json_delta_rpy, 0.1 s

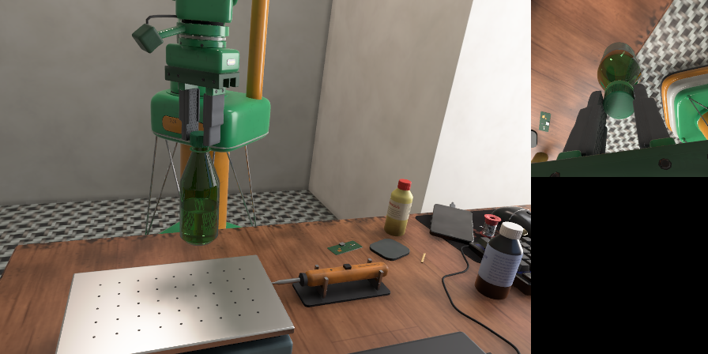R 608 422 177, 0 0 -100, -5 -100 0, 30. Camera 1068 755 330, -84 -41 -36, -46 88 8

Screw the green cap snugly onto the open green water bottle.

{"arm": {"position": {"x": 0.0, "y": 0.0, "z": -3.0}, "rotation": {"roll": 0.0, "pitch": 0.0, "yaw": -5.5}, "grip": 0.00}}
